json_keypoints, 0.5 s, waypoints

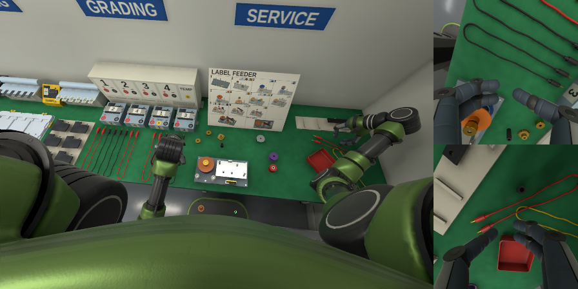R 508 -563 91, -2 0 -100, -67 -74 1, 24, tips 0 -21 145, 12 20 147, -12 20 147. L 344 201 85, 0 0 -100, 94 35 0, 18, tips 0 18 130, 12 -17 130, -12 -17 131. Base. Camera 93 4 785, 42 4 -91, 10 -100 0
{"right": {"points": [509.8, -562.9, 211.0, 522.5, -547.0, 90.7, 493.0, -579.4, 91.3], "thumb": [0.0, -21.0, 145.3], "index": [11.5, 19.8, 146.5], "middle": [-11.5, 19.9, 146.7]}, "left": {"points": [344.3, 200.9, 205.2, 362.0, 207.2, 85.2, 326.3, 193.8, 85.2], "thumb": [0.0, 18.5, 129.9], "index": [11.5, -16.8, 130.4], "middle": [-11.5, -16.7, 130.7]}, "base": [0.0, 0.0, 0.000]}

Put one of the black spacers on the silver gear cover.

{"right": {"points": [530.7, -633.3, 175.4, 543.5, -618.6, 55.1, 514.6, -650.3, 55.8], "thumb": [0.0, -21.1, 145.2], "index": [11.5, 20.0, 146.5], "middle": [-11.5, 20.2, 146.6]}, "left": {"points": [344.9, 200.9, 205.1, 361.3, 207.5, 85.0, 326.7, 194.4, 85.3], "thumb": [0.0, 18.1, 129.7], "index": [11.5, -16.7, 130.5], "middle": [-11.5, -16.7, 130.8]}, "base": [0.3, 0.0, 0.000]}
